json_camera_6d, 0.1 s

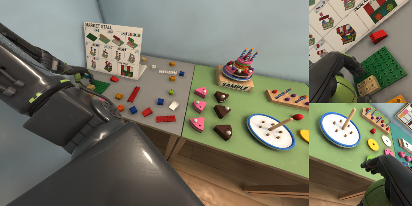R 494 257 255, 0 63 78, 55 -65 53, 96, tips 15 -12 123, 21 106 124, 4 106 125, -13 107 122, -28 104 102. L -400 -117 617, 1 63 77, -34 73 -59, 42, tips 15 -18 124, 24 -76 126, 6 -75 126, -10 -40 65, -21 -40 59. Base. Head 49 51. Camera 450, 0 -63 -77
{"right": {"position": [0.494, 0.257, 0.255], "rotation": [-0.833, -0.429, 0.349, 0.553, -0.645, 0.527], "gripper": 0.096, "thumb": [0.015, -0.012, 0.123], "index": [0.021, 0.106, 0.124], "middle": [0.004, 0.106, 0.125], "ring": [-0.013, 0.107, 0.122], "little": [-0.028, 0.104, 0.102]}, "left": {"position": [-0.400, -0.117, 0.617], "rotation": [0.941, 0.259, -0.219, -0.339, 0.730, -0.594], "gripper": 0.042, "thumb": [0.015, -0.018, 0.124], "index": [0.024, -0.076, 0.126], "middle": [0.006, -0.075, 0.126], "ring": [-0.010, -0.040, 0.065], "little": [-0.021, -0.040, 0.059]}, "base": [0.000, 0.000, 0.000], "head": [0.856, 0.885]}

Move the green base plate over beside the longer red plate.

{"right": {"position": [0.494, 0.257, 0.255], "rotation": [-0.833, -0.430, 0.348, 0.553, -0.646, 0.527], "gripper": 0.096, "thumb": [0.015, -0.012, 0.123], "index": [0.021, 0.106, 0.124], "middle": [0.004, 0.106, 0.125], "ring": [-0.013, 0.107, 0.122], "little": [-0.028, 0.104, 0.102]}, "left": {"position": [-0.400, -0.108, 0.627], "rotation": [0.941, 0.258, -0.220, -0.339, 0.730, -0.594], "gripper": 0.042, "thumb": [0.015, -0.018, 0.125], "index": [0.024, -0.076, 0.126], "middle": [0.006, -0.075, 0.126], "ring": [-0.010, -0.040, 0.066], "little": [-0.021, -0.040, 0.059]}, "base": [0.000, 0.000, 0.000], "head": [0.853, 0.885]}
